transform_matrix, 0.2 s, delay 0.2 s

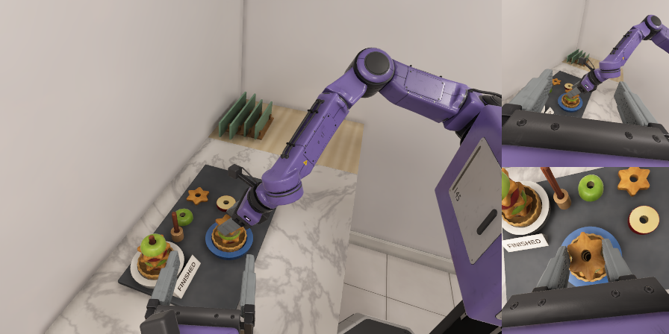R 606 12 97, 58 -3 -81, -5 -100 0, 50. L 538 284 332, 21 -98 -7, -98 -21 6, 94. Camera 438 504 709, 18 -75 -64, -96 -27 5
right matrix: 0.809 -0.054 0.585 0.606 -0.044 -0.999 -0.032 0.012 0.586 0.000 -0.810 0.097; gripper: 0.050
left matrix: 0.072 -0.976 0.207 0.538 -0.056 -0.212 -0.976 0.284 0.996 0.058 -0.070 0.332; gripper: 0.094

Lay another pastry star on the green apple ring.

right matrix: 0.810 -0.051 0.585 0.604 -0.042 -0.999 -0.029 0.011 0.586 -0.001 -0.811 0.086; gripper: 0.048
left matrix: 0.072 -0.976 0.207 0.538 -0.056 -0.212 -0.976 0.284 0.996 0.058 -0.070 0.331
